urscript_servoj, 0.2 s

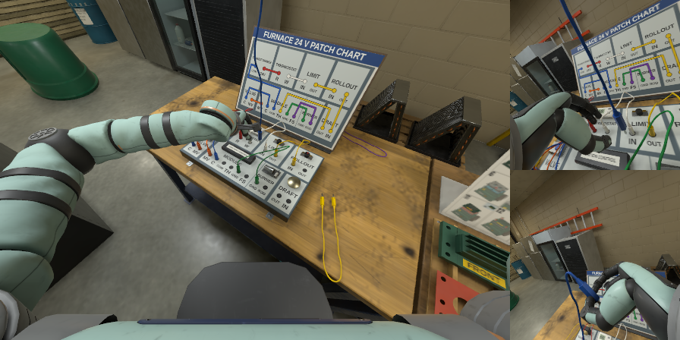R joints 107 61 -45 107 95 -95 155, 506 -61 588, 44 77 -47, 87 -50 0, 3, tips 16 26 90, 17 47 92, 6 37 53. L joints 75 44 -66 109 58 -82 120, 542 17 193, 17 -35 -92, -99 -6 -16, 29, tips 13 -19 104, 20 -61 105, 6 -60 105. Torso joints 274. Base. Head 0 49. Camera 120 -1 572, 58 0 -81, 0 -100 0
servoj([1.8616, 1.0611, -0.7873, 1.8687, 1.6643, -1.6650, 2.6972]) # right
rq_move(245) # right
set_thumb([0.016, 0.026, 0.090]) # right
set_index([0.017, 0.047, 0.092]) # right
set_middle([0.006, 0.037, 0.053]) # right
servoj([1.3071, 0.7615, -1.1561, 1.9040, 1.0117, -1.4335, 2.0878]) # left
rq_move(162) # left
set_thumb([0.013, -0.019, 0.104]) # left
set_index([0.020, -0.061, 0.105]) # left
set_middle([0.006, -0.060, 0.105]) # left
set_torso([0.274])
set_base([0.000, 0.000, 0.0000])
set_head([-0.0003, 0.8513])

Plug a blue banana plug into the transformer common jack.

rq_move(255) # right
set_thumb([0.017, 0.034, 0.087]) # right
set_index([0.017, 0.040, 0.089]) # right
servoj([1.3219, 0.6968, -1.1617, 1.8641, 0.9995, -1.4608, 2.1117]) # left
rq_move(196) # left
set_thumb([0.014, -0.029, 0.102]) # left
set_index([0.020, -0.056, 0.104]) # left
set_middle([0.005, -0.055, 0.103]) # left
set_base([0.000, 0.000, 0.0001])
set_head([0.0012, 0.8494])
